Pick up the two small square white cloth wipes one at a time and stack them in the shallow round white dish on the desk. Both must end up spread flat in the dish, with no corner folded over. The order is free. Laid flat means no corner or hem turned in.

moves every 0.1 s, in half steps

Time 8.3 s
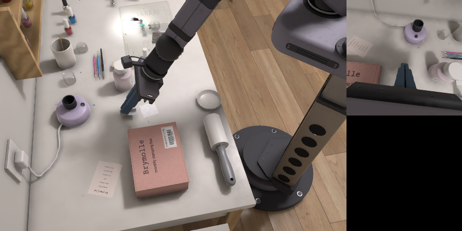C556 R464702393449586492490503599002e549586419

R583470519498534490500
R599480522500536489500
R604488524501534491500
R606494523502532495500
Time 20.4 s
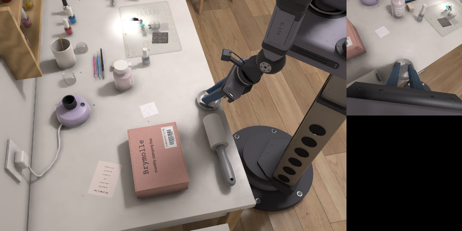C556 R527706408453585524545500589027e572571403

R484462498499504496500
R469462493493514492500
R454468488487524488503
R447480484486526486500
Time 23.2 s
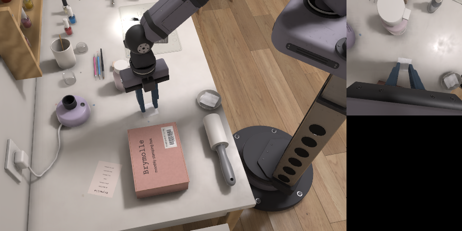C556 R481708399501600500593500537030e543599421

R498518501
R500512500
R500506500
R500506500
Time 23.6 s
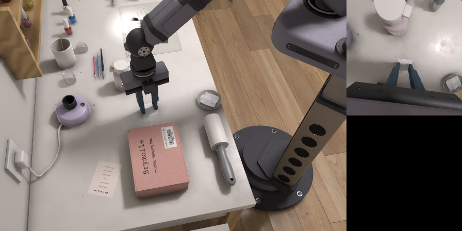C556 R480710399500600500593500537030e542601421

R500506500
R500508500
hold
hold
hold
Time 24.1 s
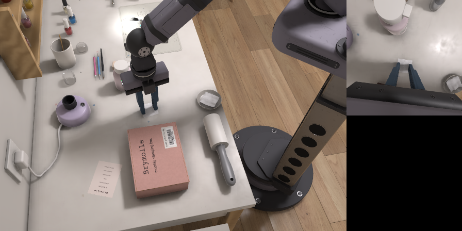C556 R480710399500600500593500537030e542601421

R502508499500500500494
hold
hold
hold
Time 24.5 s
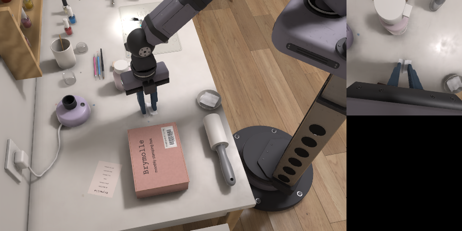C556 R480710399499600500593501537024e542600421

R503506501501500497497
hold
R503508501
R503508501500500500500
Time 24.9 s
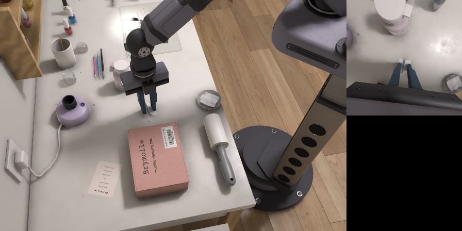C556 R480710399500600500593500537021e542601421

R503508501500500500495
hold
hold
hold
R503506501501500497497
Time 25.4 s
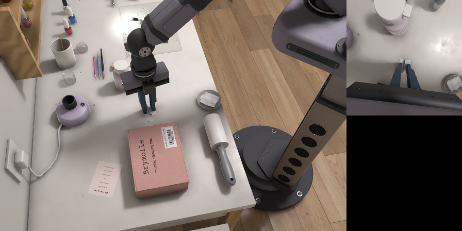C556 R480710399499600500593501537014e542600421

hold
hold
R503508501500500500500
hold
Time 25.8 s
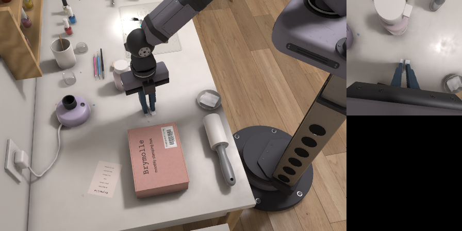C556 R480710399499600500593501537014e542601421

hold
R500500500
R502498499
hold
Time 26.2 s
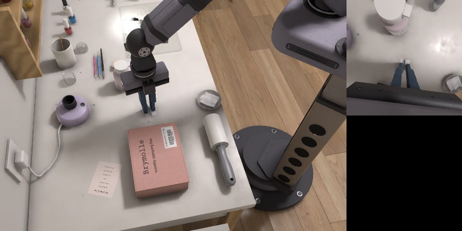C556 R480710399500600500593500537014e542600421

hold
hold
hold
R500500500500500500495
hold
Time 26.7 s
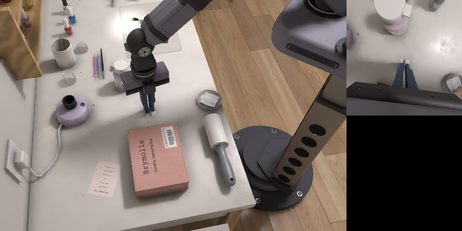C556 R481710399500600500593500537007e542600421

hold
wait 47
R500500500500500500495
hold
hold
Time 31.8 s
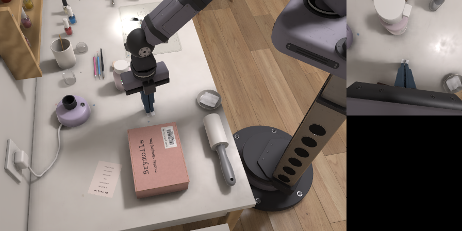C556 R481710399500600500593500537002e542600421

hold
R501494502
R501482502
R510468503500496500500
R526456505500490500500
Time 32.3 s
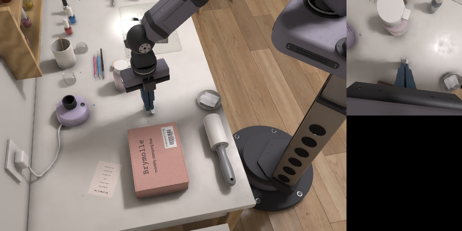C556 R481707399500600500592500538002e543597421

R548454507500480500500
R572462515499470498500
R586476518499466498500
R591486518500464500500
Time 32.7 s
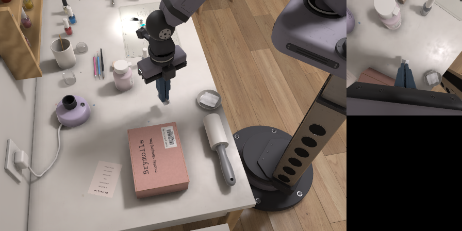C556 R495699401499600499583501556002e551580423

R595494519500464500500
R598498520499464498500
R593502519499464498500
R591506518499464498500
